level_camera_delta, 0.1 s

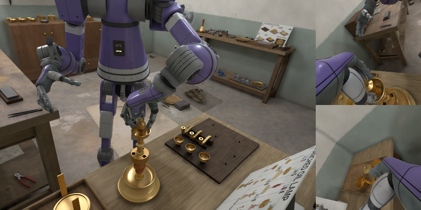R -291 321 614, 84 29 -46, -54 36 -76, 96, tips 15 -12 123, 21 106 124, 4 106 125, -13 107 122. L -27 347 507, 1 100 0, 100 -1 -10, 31, tips 14 -23 124, 23 -68 125, 6 -69 124, -10 -43 56. Base. Camera 1365, 3 49 87, 100 -7 0

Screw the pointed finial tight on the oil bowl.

R500500500t500500500 L500500500500450500503t501501500i500498501m500499501r500503507 B500500500
